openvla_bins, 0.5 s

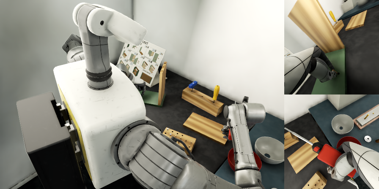R 398 178 1062, -57 27 78, 74 58 33, 0, tips 17 39 130, 24 56 131, 6 49 130, -11 56 129. L -12 2 1523, 7 79 61, -97 19 -15, 0, tips 17 -40 134, 17 -60 135, 7 -47 74, -11 -45 65. Base. Camera 1736, 0 -79 -61

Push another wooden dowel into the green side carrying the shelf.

128 128 128 128 128 128 0 128 128 128 128 128 128 128 128 128 128 128 128 128 129 127 128 128 128 0 128 128 128 128 128 128 128 128 128 128 128 128 128 128 128
